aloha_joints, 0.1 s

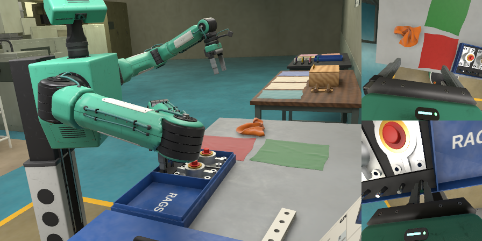R joints 78 26 -97 134 74 -88 131, 329 -48 56, -2 0 -100, -37 -93 1, 11. L joints 100 69 -75 105 -85 98 -162, 562 404 331, 24 -9 -97, -33 -94 0, 110. Torso joints 678. Base. Camera 508 -1120 526, -9 96 -27, 99 8 -7
[1.741, 1.206, -1.307, 1.832, -1.477, 1.713, -2.835, 1.00, 1.364, 0.446, -1.698, 2.335, 1.299, -1.542, 2.287, 0.10, 0.678, 0.000, 0.000, 0.000]

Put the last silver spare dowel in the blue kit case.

[1.741, 1.207, -1.307, 1.832, -1.477, 1.713, -2.836, 1.00, 1.355, 0.446, -1.704, 2.331, 1.289, -1.534, 2.283, 0.00, 0.678, 0.000, 0.000, 0.000]
